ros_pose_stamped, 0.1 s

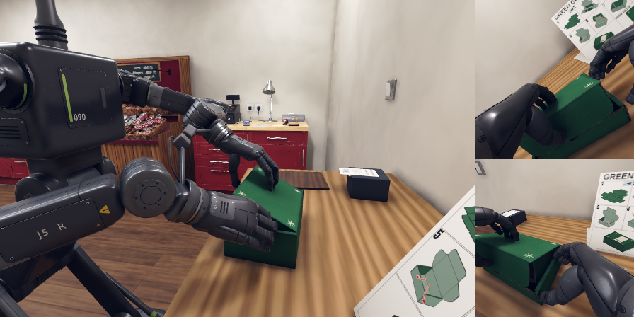R 500 -143 933, 4 63 -78, 100 2 7, 75, tips 15 3 124, 21 94 125, 4 91 125, -12 92 122, -27 93 108. L 505 -9 967, 23 -3 -97, -96 14 -23, 64, tips 14 -8 124, 20 -86 125, 4 -88 125, -13 -83 122, -27 -80 110. Base. Camera 578 -570 1189, -19 95 -25, 98 19 -2
right_pose: {position: {x: 0.5003, y: -0.1432, z: 0.9329}, orientation: {x: -0.651, y: -0.681, z: -0.255, w: 0.215}}
right_gripper: {position: 0.0750}
right_thumb: {thumb_x: 0.0153, thumb_y: 0.0028, thumb_z: 0.1242}
right_index: {index_x: 0.0212, index_y: 0.0943, index_z: 0.1248}
right_middle: {middle_x: 0.0039, middle_y: 0.0913, middle_z: 0.1249}
right_ring: {ring_x: -0.0123, ring_y: 0.0919, ring_z: 0.1220}
right_little: {little_x: -0.0271, little_y: 0.0927, little_z: 0.1078}
left_pose: {position: {x: 0.5047, y: -0.0094, z: 0.9674}, orientation: {x: -0.650, y: 0.751, z: -0.087, w: 0.075}}
left_gripper: {position: 0.0643}
left_thumb: {thumb_x: 0.0138, thumb_y: -0.0078, thumb_z: 0.1238}
left_index: {index_x: 0.0205, index_y: -0.0861, index_z: 0.1250}
left_middle: {middle_x: 0.0038, middle_y: -0.0882, middle_z: 0.1252}
left_ring: {ring_x: -0.0129, ring_y: -0.0831, ring_z: 0.1215}
left_little: {little_x: -0.0272, little_y: -0.0800, little_z: 0.1096}
base: {forward: 0.0000, left: 0.0000, turn_left: 0.000}

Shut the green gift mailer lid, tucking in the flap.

right_pose: {position: {x: 0.4968, y: -0.1426, z: 0.9243}, orientation: {x: -0.656, y: -0.680, z: -0.241, w: 0.224}}
right_gripper: {position: 0.0593}
right_thumb: {thumb_x: 0.0146, thumb_y: 0.0027, thumb_z: 0.1243}
right_index: {index_x: 0.0182, index_y: 0.0789, index_z: 0.1256}
right_middle: {middle_x: 0.0040, middle_y: 0.0912, middle_z: 0.1249}
right_ring: {ring_x: -0.0123, ring_y: 0.0925, ring_z: 0.1214}
right_little: {little_x: -0.0270, little_y: 0.0927, little_z: 0.1078}
left_pose: {position: {x: 0.5062, y: -0.0099, z: 0.9599}, orientation: {x: -0.650, y: 0.753, z: -0.079, w: 0.070}}
left_gripper: {position: 0.0492}
left_thumb: {thumb_x: 0.0148, thumb_y: -0.0152, thumb_z: 0.1239}
left_index: {index_x: 0.0205, index_y: -0.0778, index_z: 0.1250}
left_middle: {middle_x: 0.0038, middle_y: -0.0806, middle_z: 0.1243}
left_ring: {ring_x: -0.0129, ring_y: -0.0822, ring_z: 0.1215}
base: {forward: -0.0002, left: 0.0000, turn_left: 0.000}
